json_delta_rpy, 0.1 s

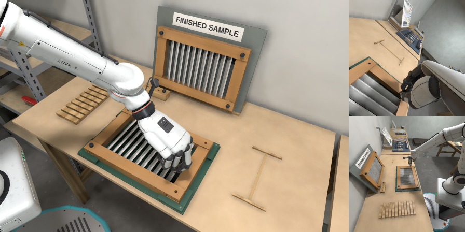R 568 -216 108, -8 -7 -99, 42 -90 3, 4, tips 21 54 176, 34 79 178, 9 78 177, -14 61 79, -31 59 72. Base. Camera 335 -557 736, 40 57 -71, 82 -58 0

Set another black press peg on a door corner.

{"arm": {"position": {"x": -7.6, "y": -15.0, "z": -1.9}, "grip": 0.00}}
